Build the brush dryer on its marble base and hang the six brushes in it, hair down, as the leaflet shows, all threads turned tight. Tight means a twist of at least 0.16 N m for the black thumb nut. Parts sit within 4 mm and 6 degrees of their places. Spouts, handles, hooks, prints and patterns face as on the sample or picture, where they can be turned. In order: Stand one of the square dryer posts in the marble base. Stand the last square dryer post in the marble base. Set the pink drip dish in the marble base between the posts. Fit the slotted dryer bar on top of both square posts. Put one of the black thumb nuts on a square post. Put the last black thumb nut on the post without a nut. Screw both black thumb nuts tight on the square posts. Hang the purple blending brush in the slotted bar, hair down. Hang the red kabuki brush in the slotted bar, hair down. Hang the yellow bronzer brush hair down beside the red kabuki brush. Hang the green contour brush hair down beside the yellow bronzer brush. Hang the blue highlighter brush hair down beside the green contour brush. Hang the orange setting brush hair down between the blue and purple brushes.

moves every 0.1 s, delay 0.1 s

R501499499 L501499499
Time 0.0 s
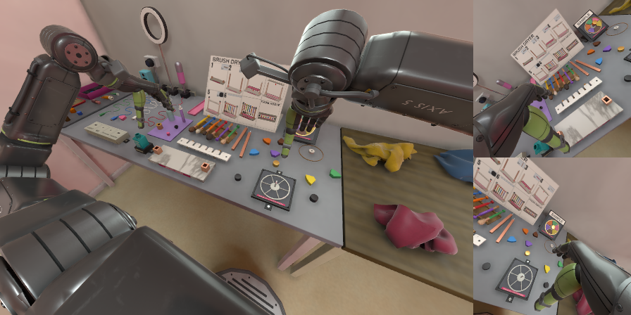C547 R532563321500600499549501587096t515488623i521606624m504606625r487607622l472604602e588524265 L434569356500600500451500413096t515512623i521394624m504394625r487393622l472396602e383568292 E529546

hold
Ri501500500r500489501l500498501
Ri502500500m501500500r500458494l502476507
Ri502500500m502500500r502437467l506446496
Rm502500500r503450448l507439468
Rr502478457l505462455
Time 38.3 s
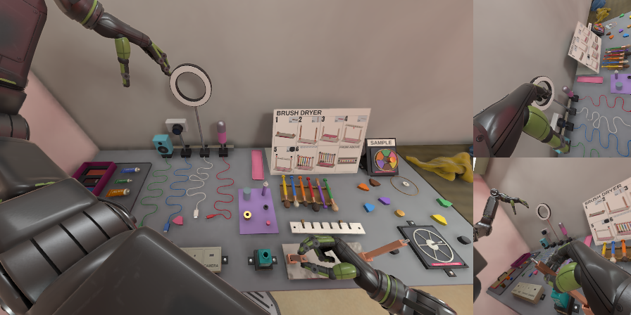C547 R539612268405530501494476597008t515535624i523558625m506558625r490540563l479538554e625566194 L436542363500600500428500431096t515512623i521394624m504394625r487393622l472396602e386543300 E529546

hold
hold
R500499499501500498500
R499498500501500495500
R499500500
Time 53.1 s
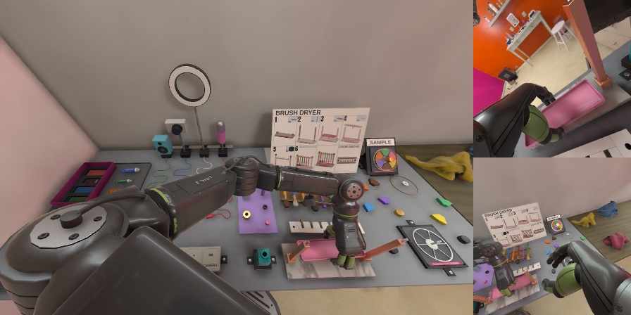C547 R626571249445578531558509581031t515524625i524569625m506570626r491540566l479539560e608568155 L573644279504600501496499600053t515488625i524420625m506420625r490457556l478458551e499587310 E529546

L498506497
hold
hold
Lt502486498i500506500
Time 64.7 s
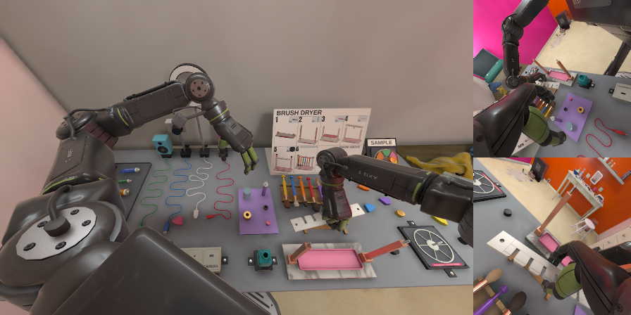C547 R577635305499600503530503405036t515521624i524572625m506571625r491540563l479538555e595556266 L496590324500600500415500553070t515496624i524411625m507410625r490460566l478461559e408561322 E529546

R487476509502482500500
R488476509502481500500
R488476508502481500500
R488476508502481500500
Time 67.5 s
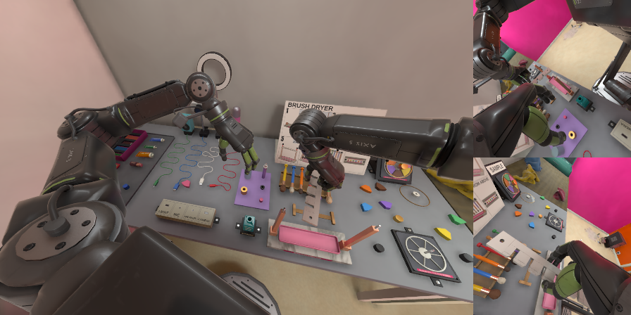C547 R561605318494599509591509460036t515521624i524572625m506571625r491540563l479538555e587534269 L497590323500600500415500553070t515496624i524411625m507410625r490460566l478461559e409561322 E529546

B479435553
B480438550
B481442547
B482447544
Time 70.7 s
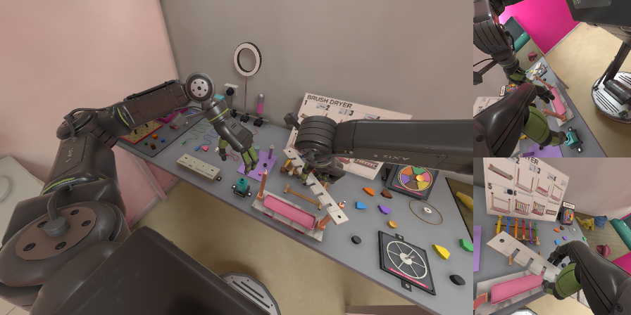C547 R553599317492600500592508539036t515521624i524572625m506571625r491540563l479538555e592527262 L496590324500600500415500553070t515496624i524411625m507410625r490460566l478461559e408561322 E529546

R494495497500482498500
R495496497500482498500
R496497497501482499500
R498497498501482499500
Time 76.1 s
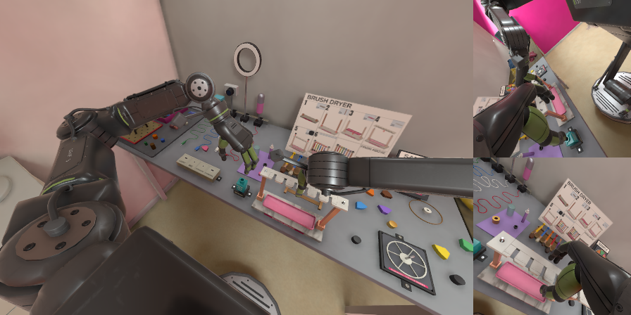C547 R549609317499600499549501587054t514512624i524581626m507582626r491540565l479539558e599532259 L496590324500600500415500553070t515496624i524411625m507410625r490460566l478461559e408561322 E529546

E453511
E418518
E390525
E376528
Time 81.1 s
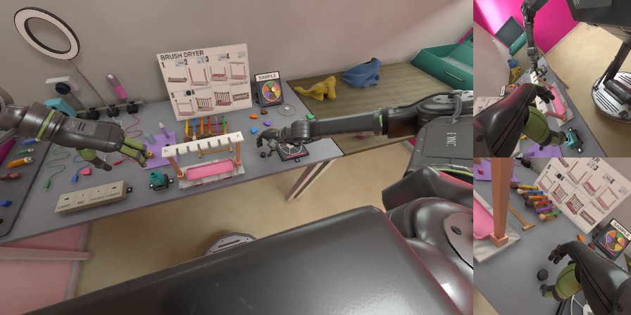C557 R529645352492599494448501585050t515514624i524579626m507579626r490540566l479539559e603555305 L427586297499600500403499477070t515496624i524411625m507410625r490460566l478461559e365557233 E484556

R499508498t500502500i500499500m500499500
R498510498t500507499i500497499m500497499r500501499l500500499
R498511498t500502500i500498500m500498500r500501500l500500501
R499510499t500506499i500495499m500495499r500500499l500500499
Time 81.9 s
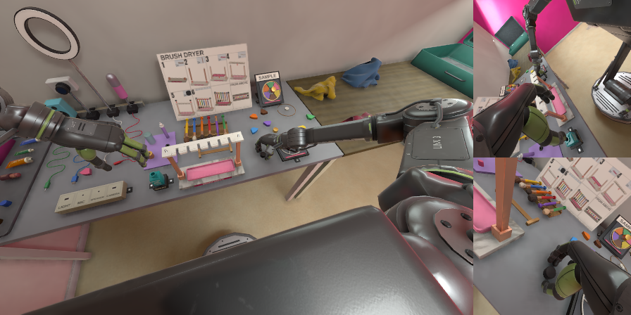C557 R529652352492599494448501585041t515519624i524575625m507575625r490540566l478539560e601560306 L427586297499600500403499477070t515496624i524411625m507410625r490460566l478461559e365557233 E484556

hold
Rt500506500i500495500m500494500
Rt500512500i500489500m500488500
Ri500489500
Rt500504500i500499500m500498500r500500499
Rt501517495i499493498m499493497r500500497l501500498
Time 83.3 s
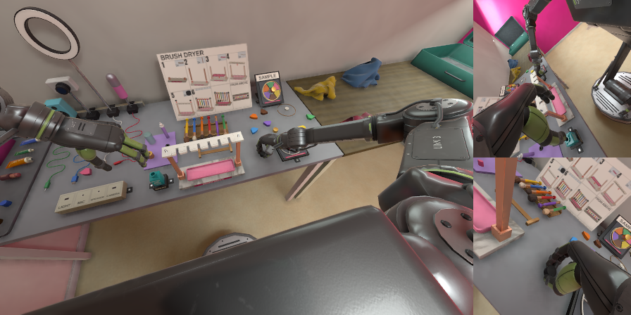C557 R529652352492599494448501585016t516532623i523563625m506564625r490540560l479540554e601560306 L427586297499600500403499477070t515496624i524411625m507410625r490460566l478461559e365557233 E484556

R500492499t500511497i500497499m500492497r500501498l500501498
R500484500t499510497r500501498l500501498e506497495
R495476501501499501500t500512496i499496499e504493497
R489472503t500513496m500491497r500501499l500501499e500487502
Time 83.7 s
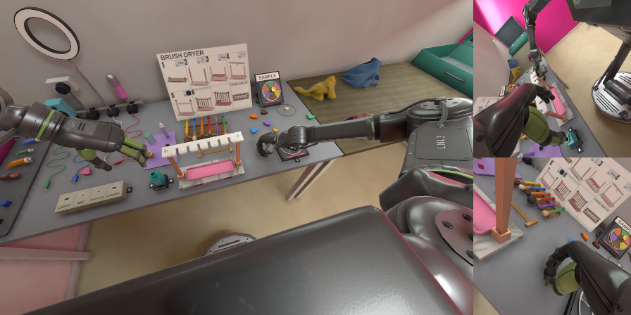C557 R528648352491599494448500585017t515531624i524563625m506564625r490542557l478541552e603559304 L427586297500600500403499477070t515496624i524411625m507410625r490460566l478461559e365557233 E484556

R479468507t500515495i499494498m500490496r500501499e492487509
R470468509500498500500m500489496
R462468512
R458469513501498501500i499494499
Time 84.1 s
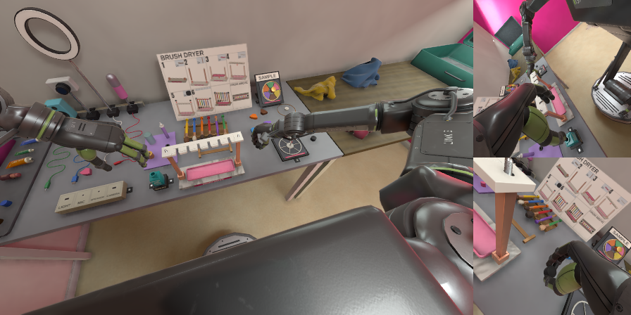C557 R518635355491599495446499584017t515532624i523562624m506564625r490542556l478542551e597553310 L427586297499600500403499477070t515496624i524411625m507410625r490460566l478461559e365557233 E484556

R456469512501497501500r499501500
R456469508500497502500
R456469503500496503500
R457469497500495503500t499513496i499495498m500490496e473486513
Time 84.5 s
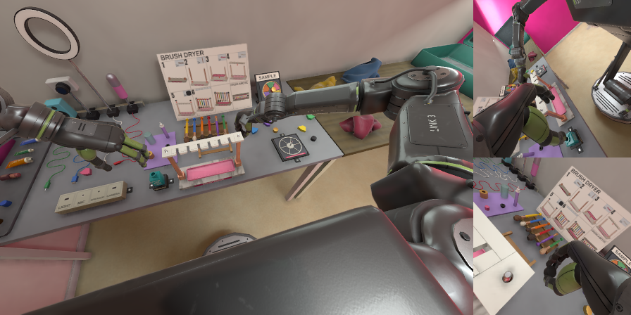C557 R499622360489599494442498582017t515532624i523562625m506564625r490543556l478542551e585548318 L427586297499600500403499477070t515496624i524411625m507410625r490460566l478461559e366557233 E484556

R457469492500495504500m500491496e474485511
R457470488500494505500t499512497i500496499
R458472484500493504500
R459472480500492503500t500513496
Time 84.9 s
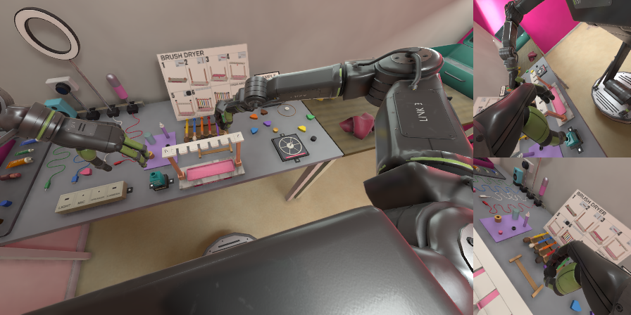C557 R480609356484598493436495576017t515531624i524562625m506564625r490543556l478542551e573543322 L427586297500600500403499477070t515496624i524411625m507410625r490460566l478461559e366557233 E484556

R459475475501490502500
R460477471502488500500t500512497i499497499m500492497
R462480466502487498500t500511497
R464483463502486497500e466483502
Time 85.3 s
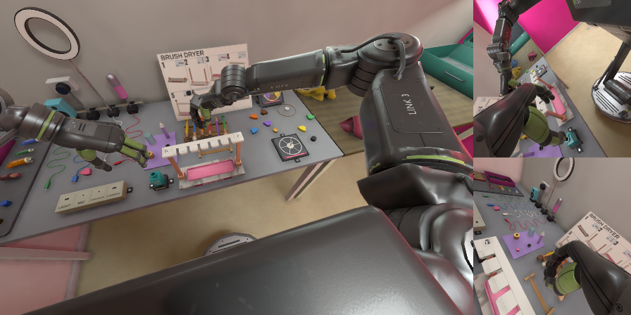C557 R462599345484598492424493565017t515531624i524562625m506564625r490543556l478542551e561538324 L427586297500600500403499477070t515496624i524411625m507410625r490460566l478461559e366557233 E484556

R466486460501486496500t500511497i499498499e465486501
R468489460500486496500t500510497e464491500
R471494462500487496500
R476500467500489496500t500511497
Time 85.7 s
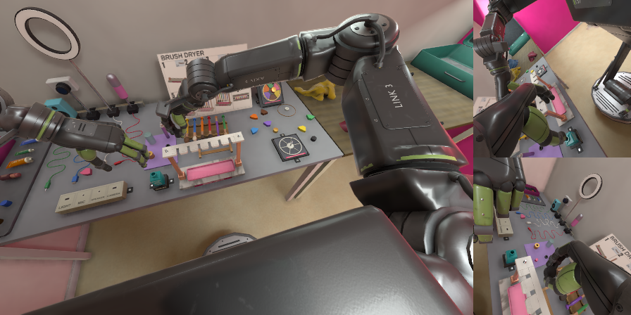C557 R449595331491599491413497550017t515531624i523562625m507564625r490543556l478542551e550533325 L427586297500600500403500477070t515496624i524411625m507410625r490460566l478461559e366557233 E484556

R485504477500492498500t500512497i500497499
R493507488t500513496i500496499m499491497
R499505496500499500500
hold
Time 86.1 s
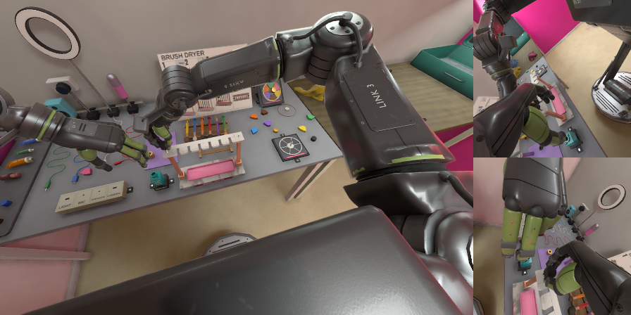C557 R441597321496599490408500539017t515531624i524562625m506564625r490543556l478542551e540534324 L428586297500600500403500477070t515496624i524411625m507410625r490460566l478461559e366557233 E484556

hold
hold
Rt500511497m500491496
hold
hold
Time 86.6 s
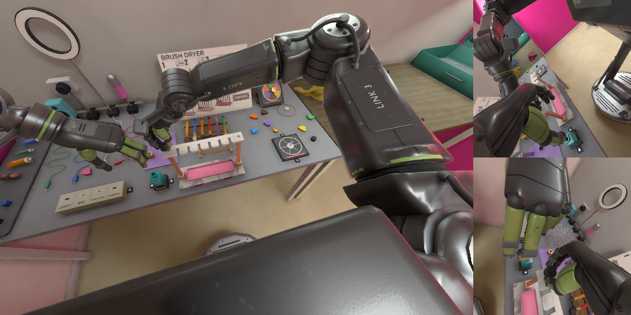C557 R441597321496599490408500539017t515531624i524562625m506564626r490543556l478542551e540534324 L428586297500600500403500477070t515496624i524411625m507410625r490460566l478461559e366557233 E484556

hold
hold
R503499500
hold
hold
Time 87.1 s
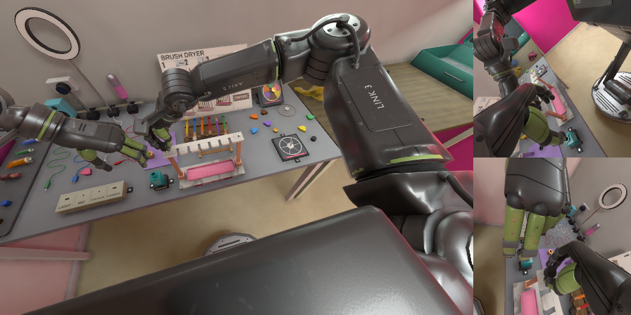C557 R441597321496599490408500539017t515531624i524562625m506564625r490543556l478542551e541534324 L428586297500600500403500477070t515496624i524411625m507410625r490460566l478461559e366557233 E484556

hold
R501500499
R501502499
R501505499
R501506499
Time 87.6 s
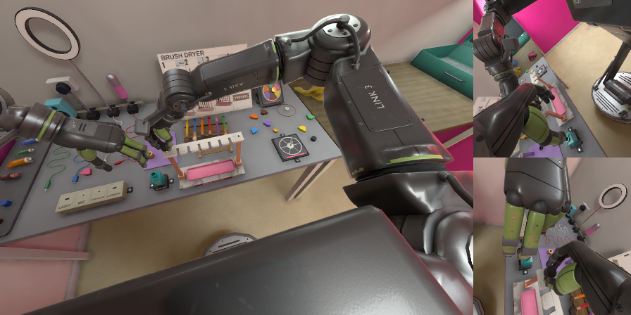C557 R441598321496599490408500539017t515531624i524562625m506564625r490543556l478542551e540534324 L428586297500600500403500477070t515496624i524411625m507410625r490460566l478461559e366557233 E484556

R501506499
R502505499
R502505499t501514496m500491497
Rt501517495i499495499m500490497
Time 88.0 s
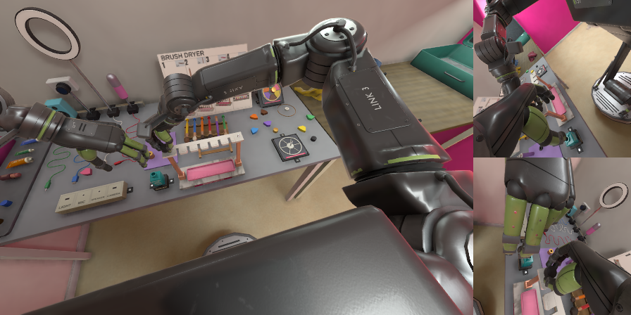C557 R441599321496599490408500539017t515531624i524561624m506563625r490543556l478542551e540535325 L427586297500600500403500477070t515496624i524411625m507410625r490460566l478461559e366557233 E484556

Rt501520493i499494498m500489496
hold
Rt501518494
R503501499
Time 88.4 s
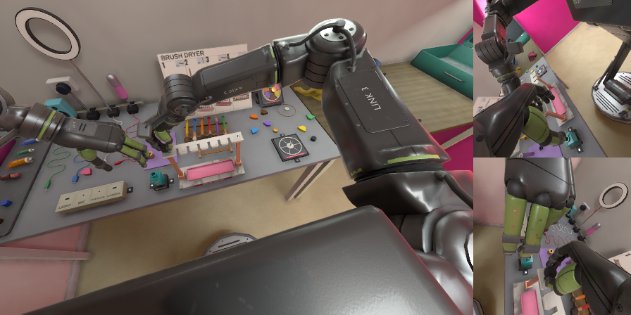C557 R441599321495599490408500539016t515531624i524561624m507564625r490543556l478542551e540535325 L427586297500600500403500477070t515496624i524411625m507410625r490460566l478461559e366557233 E484556

R503499499
R502497499
R501495499
Rt501512497i499497500m499491497
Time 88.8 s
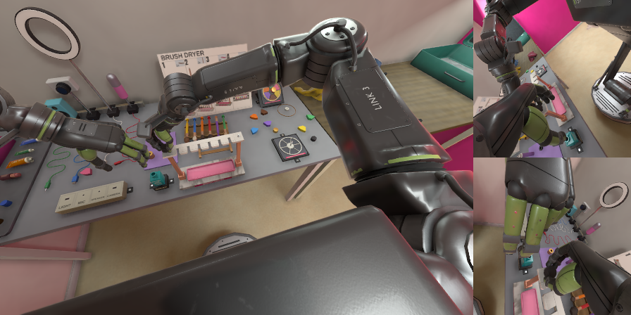C557 R441599321496599490408500539016t515531624i524561624m507564625r490543556l478542551e540535324 L427586297500600500403500477070t515496624i524411625m507410625r490460566l478461559e366557233 E484556

hold
Ri499497499
Rt500511497m500492497
Rt499509497i499498499m500493497
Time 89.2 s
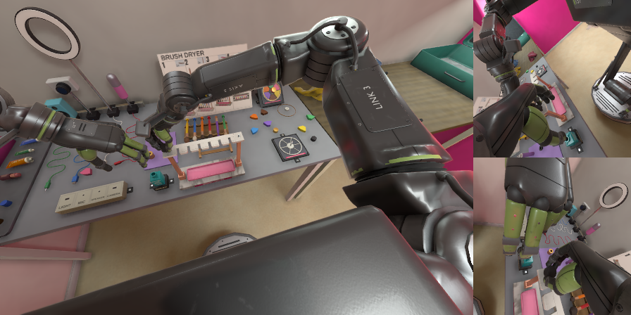C557 R441598321496599490408500539017t515531624i523562625m506564625r490543556l478542551e540535324 L428586297500600500403500477070t515496624i524411625m507410625r490460566l478461559e366557233 E484556

hold
hold
R501500500500501500500t500511497i500497499m500492497
R501501500t500513497i500496499
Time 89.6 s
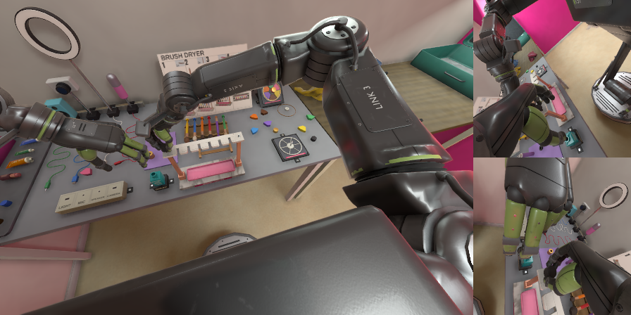C557 R441598321496599490408500539018t515531624i523562625m506564625r490543556l478542551e540535324 L428586297500600500403500477070t515496624i524411625m507410625r490460566l478461559e366557233 E484556

R501503499m500491497
R501504499
R501504499
R501502499t500510497i499497499m499492497
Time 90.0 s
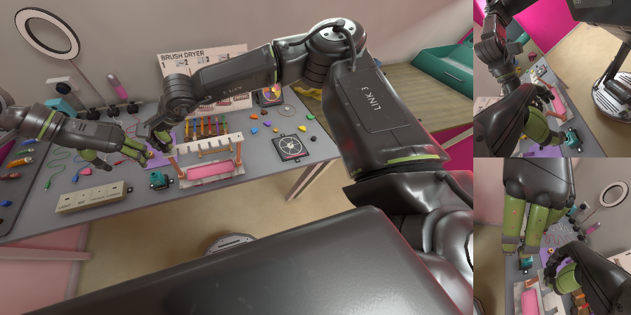C557 R441600321496599490408501539017t515531624i524562625m507564625r490543556l478542551e540536325 L428586297500600500403500477070t515496624i524411625m507410625r490460566l478461559e366557233 E484556

R502501499t500509497i499498499m499493497
Rt500508497
Rt500508498i500499500
Rt500511497i500497500m500493498
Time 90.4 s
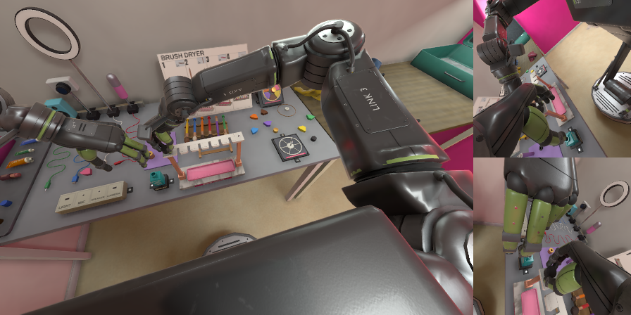C557 R441601321496599490408500539018t515530624i523562625m506564625r490543556l478542551e540536325 L428586297500600500403500477070t515496624i524411625m507410625r490460566l478461559e366557233 E484556

Rt500510497i500497499m500494498
Rt500503499i500499499m500498499
R501499499500501500500t500499500i500501500m500501500
Rt500497500i500504500m500503500
R501499499500499500500t500495500i499506500m500505500
Rt500492500i500508500m500508500r500498503l501498504
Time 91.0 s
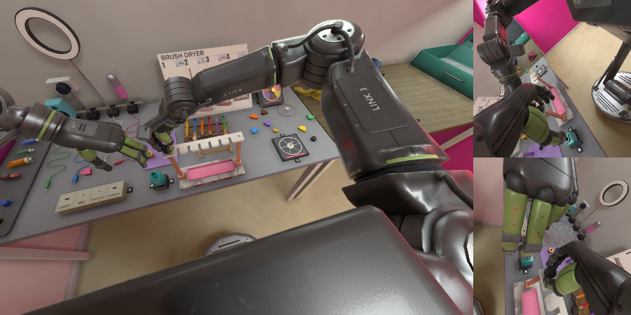C557 R441601321496599490408500540021t515528624i524563625m506565625r490543556l478542551e540536325 L428586297500600500403500477070t515496624i524411625m507410625r490460566l478461559e366557233 E484556

Rt500494500m500506500r500499503l500499503
Rr500498506l501498505
Rl500500503
R502497500t500497500i500503500m500502500r500500502l500500503
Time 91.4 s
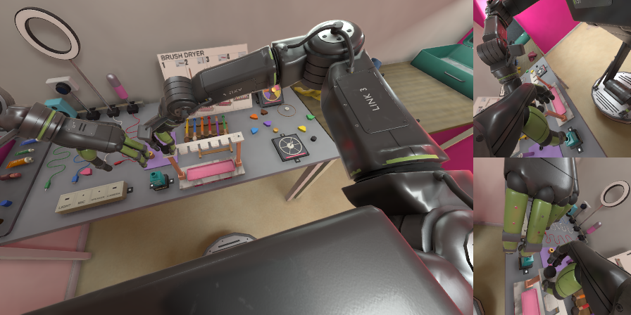C557 R441601321496599490408500539036t515521624i524571625m506573625r490541561l478540555e540536325 L428586297500600500403500477070t515496624i524411625m507410625r490460566l478461559e366557233 E484556

R502490500r500500502l500500502
R503481502r500500502
R509474507499501500500l501500501
R518472514498502499500r500500502l501500501
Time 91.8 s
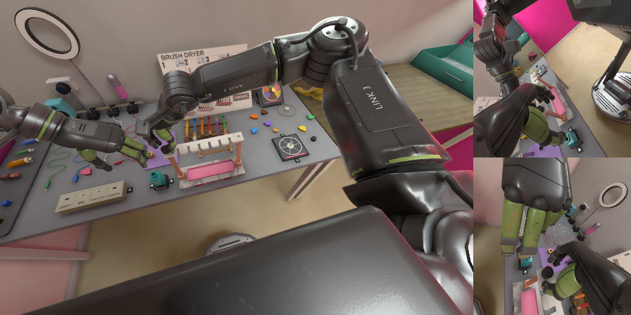C557 R441597321496599490408500539040t515519624i524574625m506574625r490541563l478540558e541534324 L428586297500600500403500477070t515496624i524411625m507410625r490460566l478461559e366557233 E484556

R529480523496503499500
R538490528495504499500
R545498530495506500500r500499501l500499501e539505499
R548500528496507501500e541506497
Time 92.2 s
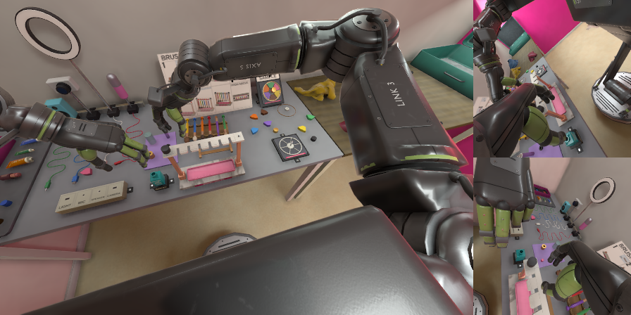C557 R452589330497599485410504543041t515519624i524574625m506574625r490541565l479540559e552532324 L428586297500600500403500477070t515496624i524411625m507410625r490460566l478461559e366557233 E484556

R549501525498508501500e544507494
R550503522499509502500e544507491
R551504521500509503500e546507487
R552503521500510503500
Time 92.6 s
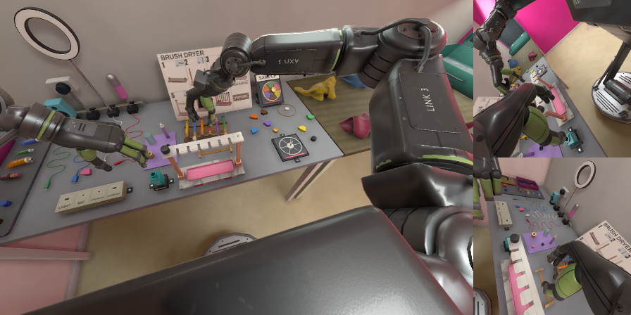C557 R475590343492598482417503555041t515519624i524574625m506574625r490540566l478539560e577536320 L427586297500600500403500477070t515496624i524411625m507410625r490460566l478461559e366557233 E484556

R552504521500510503500
R551506521500510503500
R550509520501510502500
R548513520501511500500
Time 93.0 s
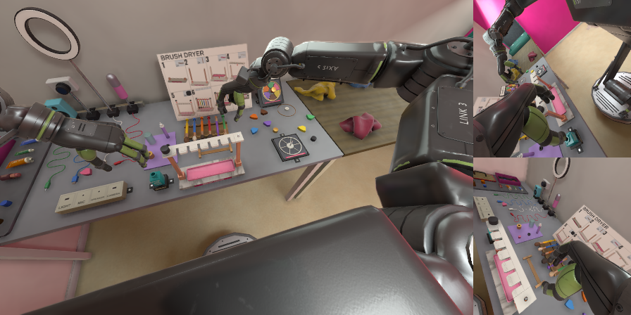C557 R494592351485598484424499566041t515519624i524574625m506574625r490540566l478539560e590539314 L427586297500600500403500477070t515496624i524411625m507410625r490460566l478461559e366557233 E484556

R547517520501511499500e523507483
R546520520501511499500
R545521520501511498500
R544522519501512498500
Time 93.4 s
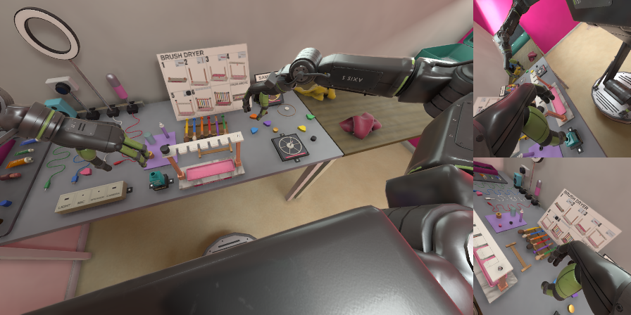C557 R517600361483598488438498578041t515519624i524574625m506574625r490540566l478539560e603544304 L427586297500600500403500477070t515496624i524411625m507410625r490460566l478461559e365557233 E484556

R544522519502512498500
R545522518502511498500
R546522515501511497500
R547523511501511496500e509504489
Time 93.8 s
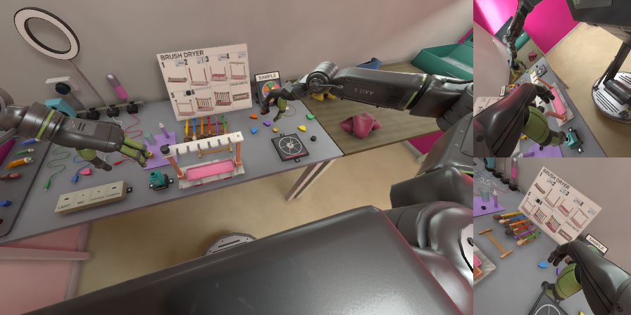C557 R534609369484598493450498587041t515519624i524574625m506574625r490540566l478539560e608547300 L427586297500600500403499477070t515496624i524411625m507410625r490460566l478461559e365557233 E484556

R547522508501510496500e510503488
R548521506501510496500e510504487
R548522504501510496500
R547522503501510496500
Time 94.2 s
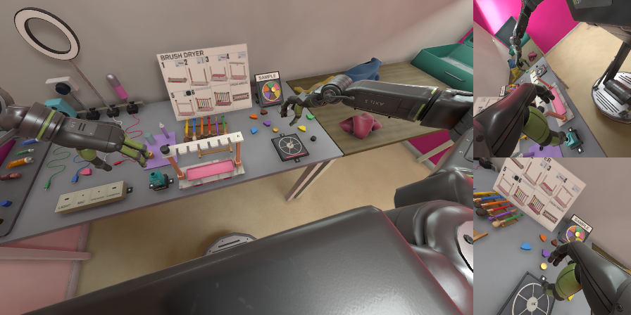C557 R555620373488599496465500594041t515519624i524574625m506574625r490540566l478539560e612550294 L427586297499600500403499477070t515496624i524411625m507410625r490460566l478461559e365557233 E484556

R548522503501510495500
R548522503501510495500
R547522503501509496500
R545522503501509496500
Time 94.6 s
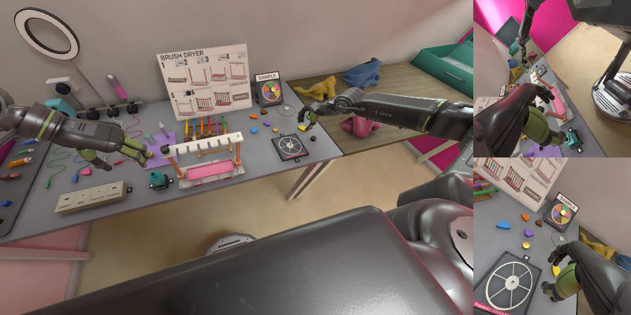C557 R579631376495600498481501598041t515519624i524574625m506574625r490540566l478539560e616553289 L427586297499600500403499477070t515496624i524411625m507410625r490460566l478461559e365557233 E484556

R539523503501508496500
R531524502501507497500
R518520501
R508514500500502499500
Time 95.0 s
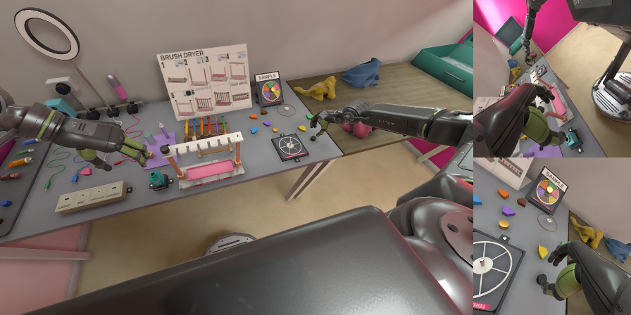C557 R595642377499600499492501600041t515519624i524574625m506574625r490540566l478539560e615555290 L427586297499600500403499477070t515496624i524411625m507410625r490460566l478461559e365557233 E484556

R502507500
hold
hold
hold
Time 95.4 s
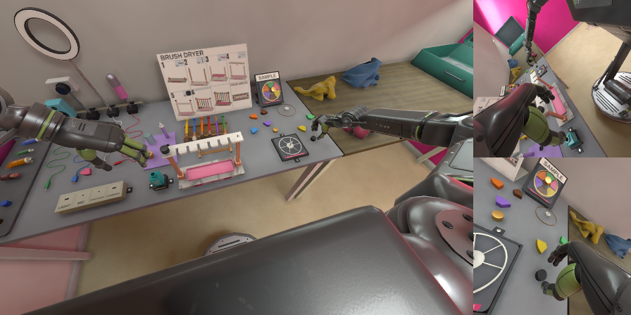C557 R596645377500600499493501600041t515519624i524574625m506574625r490540566l478539560e614556291 L427586297499600500403499477070t515496624i524411625m507410625r490460566l478461559e365557233 E484556

hold
hold
R499498499
R497498498
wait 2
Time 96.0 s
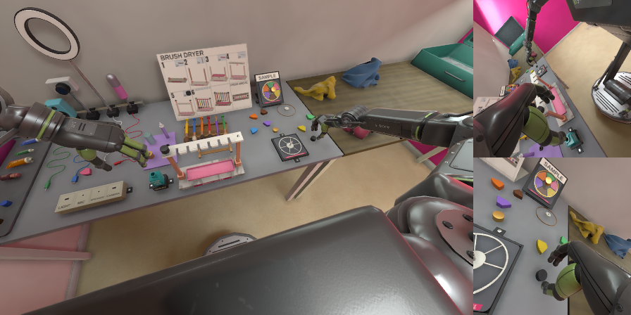C557 R595645377500600499493501600041t515519624i524574625m506574625r490540566l478539560e614556291 L427586297499600500403499477070t515496624i524411625m507410625r490460566l478461559e365557233 E484556

hold
R498504498e497498505
R497510497
R497513497
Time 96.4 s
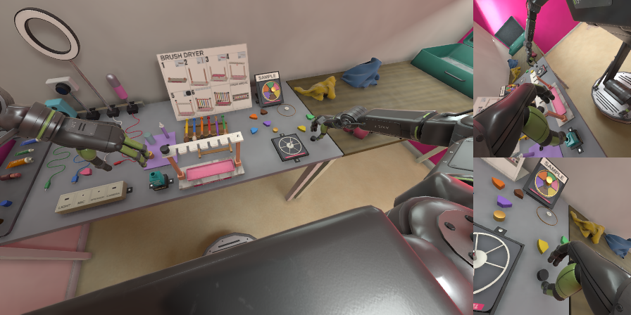C557 R595647377500600499493501600041t515519624i524574625m506574625r490540566l478539560e613556293 L427586297499600500403499477070t515496624i524411625m507410625r490460566l478461559e365557233 E484556

R498514497
R499511498501500500500
R499507499
R500503499
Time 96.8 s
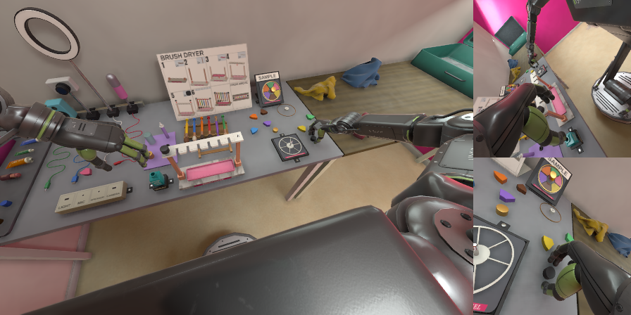C557 R594652376500600500493500600041t515519624i524574625m506574625r490540566l478539560e612558294 L427586297499600500403499477070t515496624i524411625m507410625r490460566l478461559e365557233 E484556

R500500499
hold
hold
Rt500511500i500490500m500489500
hold
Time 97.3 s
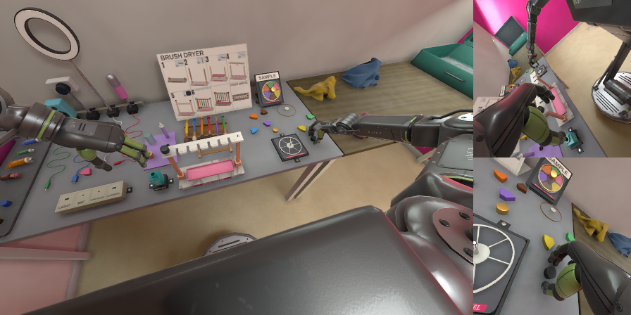C557 R594653376500600500493500600040t515519624i524574625m506574625r490540566l478539560e612558294 L427586297499600500403499477070t515496624i524411625m507410625r490460566l478461559e365557233 E484556

Rt500508500i500493500m500493500
Rt501510498i499496499m500496498r500500499l501501499
Rt502524492i499490497m500489495r500500497l501501498
Rt503525491i499489497m499488495l501500497
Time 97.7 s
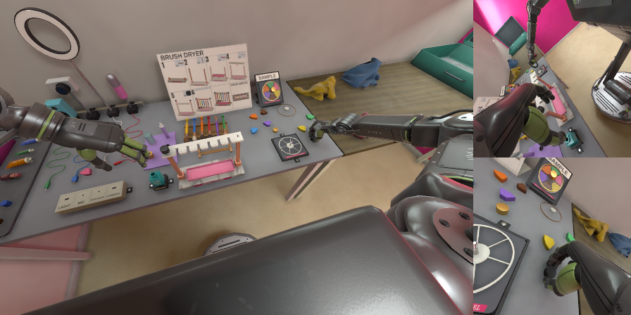C557 R594653376500600500493500600018t516531623i523563624m506565625r490540565l479539559e612558294 L427586297499600500403499477070t515496624i524411625m507410625r490460566l478461559e365557233 E484556

Rt501517494i499493498m499490496r500500497l501500497
Rt501521492i498490497m499486495r500500497
Rt501523491i498488496m500485494r500500497l501500498
Rt501521492i498489497m500486495r500500497l500500498
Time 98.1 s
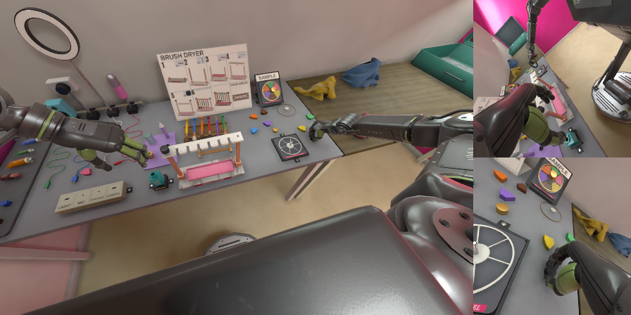C557 R594653376500600500493500600016t516532623i523563624m505564625r490540561l479539555e612558294 L427586297499600500403499477070t515496624i524411625m507410625r490460566l478461559e365557233 E484556

Rt501520493i499490497m501488495l500500498
Rt501519493i499491497r500501497l500500498
R499497499t500516495i499493498m500490496l500501498
R499491499t500514495i498494498m500491496
